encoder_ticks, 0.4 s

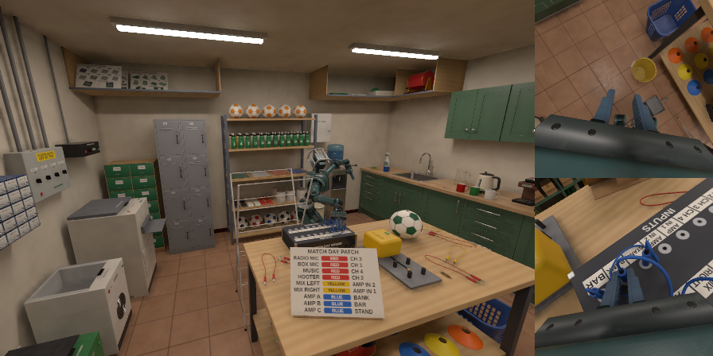R joints 62 82 -45 43 -138 61 -136, 346 -898 122, 14 -75 -65, -98 -18 -1, 13. L joints 132 56 -97 121 -77 89 -120, 406 206 238, 43 -5 -90, -9 -100 1, 32. Torso joints 314. Base. Camera 428 -2475 862, -37 90 -23, 93 37 -1
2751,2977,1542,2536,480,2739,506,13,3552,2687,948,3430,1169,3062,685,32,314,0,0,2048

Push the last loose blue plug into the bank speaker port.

2760,2979,1543,2546,475,2768,503,26,3553,2687,948,3428,1170,3063,684,32,313,0,0,2048
